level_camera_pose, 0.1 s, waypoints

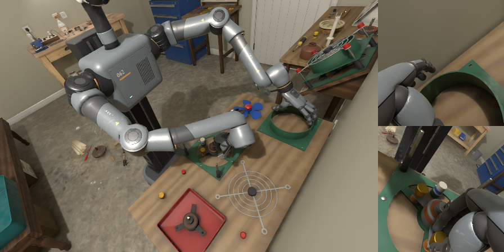R 19 681 455, 0 100 -1, -50 1 87, 17, tips 16 30 123, 25 63 124, 6 65 124, -13 40 65. L 359 657 591, 0 100 0, -72 0 69, 96, tips 17 37 106, 32 -130 107, 6 -131 107, -20 -131 104. Base. Camera 731, -15 72 68, 98 20 0
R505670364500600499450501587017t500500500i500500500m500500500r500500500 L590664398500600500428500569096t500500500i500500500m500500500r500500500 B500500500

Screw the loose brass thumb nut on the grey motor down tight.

R505670364500600499469501595000t506541479i498481492m500479490r500500497 L590664398499600499428500569096m500500501
